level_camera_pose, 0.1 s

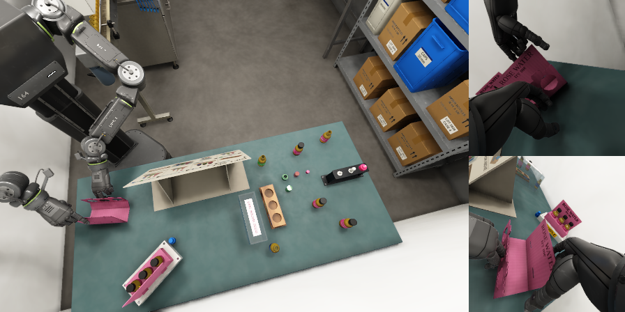R -549 746 89, 0 100 -5, 82 -3 -58, 61, tips 13 -11 103, 13 90 104, 5 36 62, -8 34 56, -18 33 50. L -515 830 185, 1 98 -21, -6 21 98, 30, tips 13 -18 104, 20 -60 105, 5 -62 106, -8 -34 56, -18 -33 50. Base. Camera 853, -1 93 38, 100 1 0
R363687272500600495582497442061t500500500i500500500m500500500r500500500l500500500 L371707296501598479494521598030t500500500i500500500m500500500r500500500l500500500 B500500500

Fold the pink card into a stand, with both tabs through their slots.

R363688271500600495584497445061t500501500m500500499l500500499 L371708296501598479494521598030m500500499
